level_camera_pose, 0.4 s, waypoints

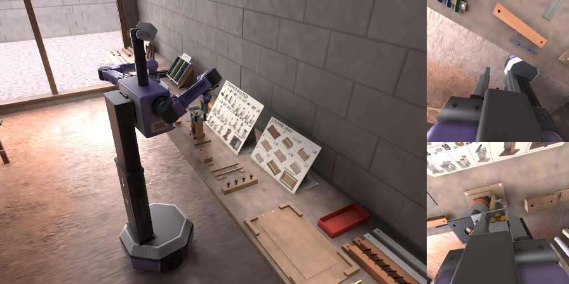R -67 887 1850, 0 100 0, 41 0 -91, 43. L -451 878 2166, 0 100 0, 71 0 -71, 34. Base. Camera 1131, 0 52 85, 100 1 0
R483722713500600500541500409043 L387719792500600500571500429034 B500500500

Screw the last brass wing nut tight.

R483722713500600500538500408000 L387719791
